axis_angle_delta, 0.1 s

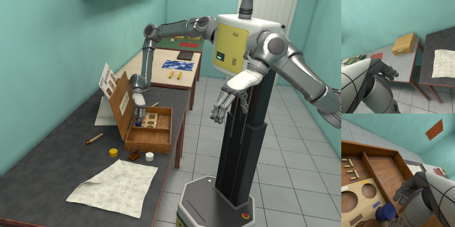R 473 -315 79, 22 4 -98, 14 99 7, 36, tips 14 23 134, 26 75 136, 7 75 136, -11 47 60. L 504 447 486, 0 0 -100, -100 0 0, 104, tips 9 10 133, 25 -112 135, 7 -113 135, -11 -113 131. Base. Camera 1078 996 868, -48 -75 -46, -86 51 6

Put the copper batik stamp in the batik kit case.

right position: 0.9 1.1 3.7; rotation: -0.18 0.38 -0.91 3.9; gripper: 4.1; thumb: 0.0 -0.1 0.0; index: 0.0 0.3 0.0; middle: 0.0 0.3 0.0; ring: 0.0 -0.2 0.6
left position: 0.0 0.0 0.0; rotation: -0.24 -0.97 -0.01 0.1
base: 0.0 0.0 0.0
